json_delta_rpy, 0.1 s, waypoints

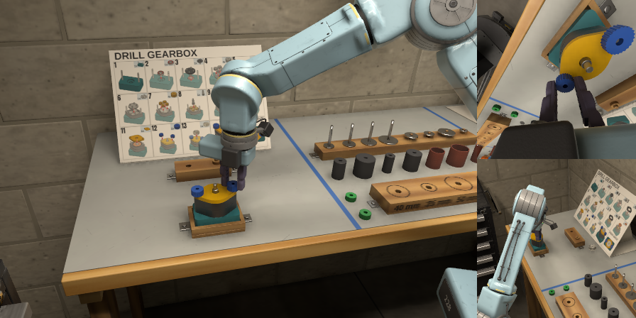R 608 -110 101, 0 0 -100, 97 -24 0, 23. Base. Camera 506 486 506, 15 -85 -50, -98 -18 1

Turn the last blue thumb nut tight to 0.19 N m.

{"arm": {"position": {"x": 6.5, "y": 6.7, "z": 0.0}, "rotation": {"roll": 0.1, "pitch": 0.0, "yaw": -50.1}, "grip": 0.00}, "base": {"forward": 0.0, "left": 0.1, "turn_left": 0.0}}
